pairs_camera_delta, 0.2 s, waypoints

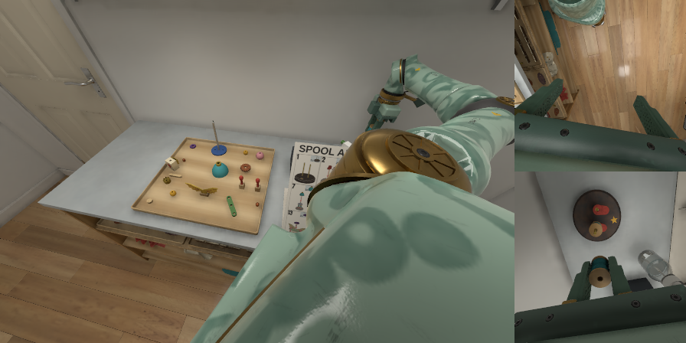R 438 -154 662, 0 67 74, -13 73 -67, 26. L -384 251 81, 0 67 74, -57 61 -55, 110. Base. Head -55 48. Camera 554, 0 -67 -74

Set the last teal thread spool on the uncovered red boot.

R: position x=+50 y=+15 z=-7 rotation rx=+0.0 ry=+2.0 rz=+2.2 grip=-6 | L: position x=+0 y=+0 z=+0 | base forward=+0 left=+0 turn_left=+0.0
